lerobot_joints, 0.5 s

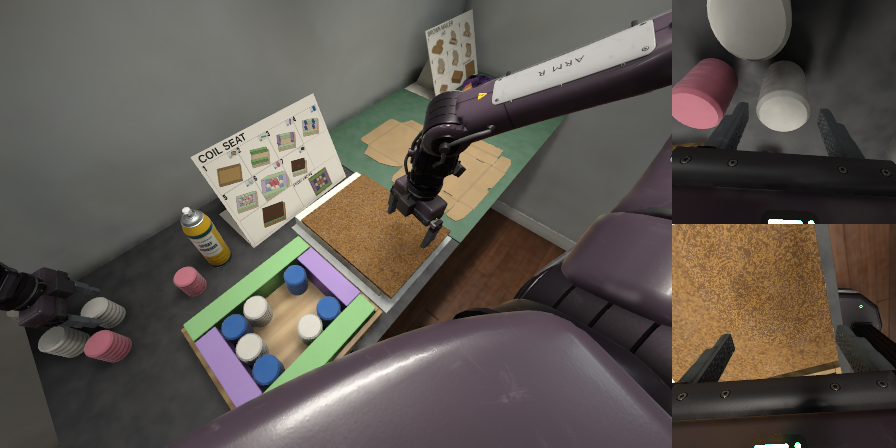R joints -31 128 6 122 -48 13 42, 384 -350 174, 0 0 -100, -99 -13 0, 110. L joints 92 50 -124 63 -55 29 24, 551 395 78, 2 -25 -97, 100 9 0, 74. Torso joints 807. Base. Head -25 54. Camera 122 -31 689, 53 -25 -81, -43 -90 0
{"right_j1.pos": -30.6, "right_j2.pos": 127.8, "right_j3.pos": 6.2, "right_j4.pos": 121.7, "right_j5.pos": -48.5, "right_j6.pos": 12.9, "right_j7.pos": 41.8, "right_grip.pos": 100, "left_j1.pos": 92.1, "left_j2.pos": 50.3, "left_j3.pos": -124.3, "left_j4.pos": 63.0, "left_j5.pos": -54.6, "left_j6.pos": 28.6, "left_j7.pos": 23.7, "left_grip.pos": 68, "t1.pos": 807.0, "forward.pos": 0.0, "left.pos": 0.0, "turn_left.pos": 0.0, "pan.pos": -25.3, "tilt.pos": 53.6}

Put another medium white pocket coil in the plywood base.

{"right_j1.pos": -30.6, "right_j2.pos": 127.7, "right_j3.pos": 6.1, "right_j4.pos": 121.7, "right_j5.pos": -48.5, "right_j6.pos": 12.8, "right_j7.pos": 41.7, "right_grip.pos": 100, "left_j1.pos": 93.5, "left_j2.pos": 50.9, "left_j3.pos": -124.2, "left_j4.pos": 64.1, "left_j5.pos": -56.0, "left_j6.pos": 28.5, "left_j7.pos": 23.5, "left_grip.pos": 45, "t1.pos": 807.1, "forward.pos": 0.0, "left.pos": 0.1, "turn_left.pos": 0.0, "pan.pos": -25.3, "tilt.pos": 53.6}
